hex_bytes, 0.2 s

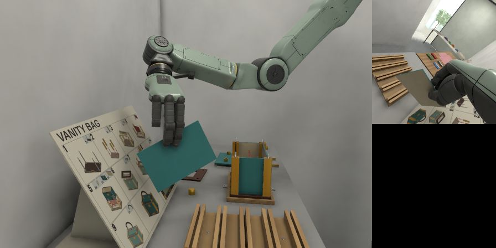R -38 160 665, -3 99 -14, 24 -13 -96, 0, tips 20 47 148, 30 65 150, 8 65 149, -13 52 68. Base. Camera 373, 0 18 98, 100 1 0

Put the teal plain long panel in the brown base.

81E78E79F8918199D1FFF800800800800800800800800800800800800800800800
